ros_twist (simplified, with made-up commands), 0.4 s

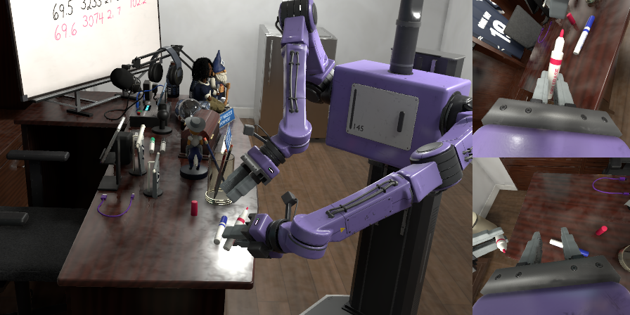R 567 -145 137, 66 -36 -66, -45 -89 4, 39. L 665 -44 94, 3 -93 -38, -56 30 -78, 16. Camera 1464 653 690, -70 -61 -36, -67 74 5

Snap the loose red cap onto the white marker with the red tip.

right_twist: {linear: {x: -0.042, y: -0.138, z: -0.035}, angular: {x: -0.08, y: -0.14, z: -0.68}}
right_gripper: {position: 0.042}
left_twist: {linear: {x: 0.000, y: 0.000, z: 0.000}, angular: {x: -0.04, y: 1.60, z: 0.64}}
left_gripper: {position: 0.000}
